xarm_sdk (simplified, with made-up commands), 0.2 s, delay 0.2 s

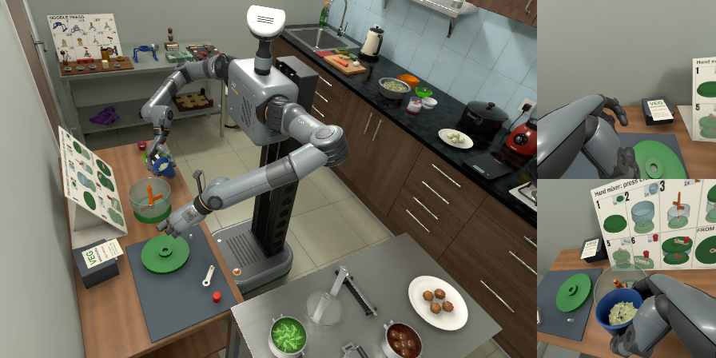R 433 -46 968, -25 75 -62, 88 -9 -47, 53, tips 16 11 123, 27 81 124, 6 79 124, -14 42 56. L 517 302 1026, 18 -45 -88, -93 -36 0, 21, tips 17 -20 107, 26 -72 109, 6 -44 75, -13 -40 66. Base. Camera 697 1022 1892, -45 -60 -66, -86 50 12
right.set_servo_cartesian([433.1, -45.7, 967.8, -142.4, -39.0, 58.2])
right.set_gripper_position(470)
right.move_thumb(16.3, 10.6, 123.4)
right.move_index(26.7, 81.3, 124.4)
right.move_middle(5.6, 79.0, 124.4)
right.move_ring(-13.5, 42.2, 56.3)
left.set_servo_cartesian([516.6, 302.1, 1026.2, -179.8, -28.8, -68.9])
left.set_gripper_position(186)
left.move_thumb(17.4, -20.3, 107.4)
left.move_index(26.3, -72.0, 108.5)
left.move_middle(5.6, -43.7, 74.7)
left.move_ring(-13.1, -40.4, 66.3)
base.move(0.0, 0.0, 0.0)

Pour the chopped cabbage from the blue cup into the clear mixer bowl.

right.set_servo_cartesian([427.7, -35.6, 962.8, -140.4, -38.5, 58.5])
right.set_gripper_position(337)
right.move_thumb(17.7, 26.9, 121.7)
right.move_index(25.7, 72.8, 123.7)
right.move_middle(5.6, 70.3, 122.6)
right.move_ring(-13.4, 42.3, 56.2)
left.set_servo_cartesian([516.3, 301.8, 1026.4, -179.9, -28.8, -68.9])
left.move_thumb(17.2, -20.9, 107.9)
left.move_index(25.8, -72.1, 108.5)
left.move_middle(5.6, -43.7, 74.8)
left.move_ring(-13.4, -40.7, 66.1)
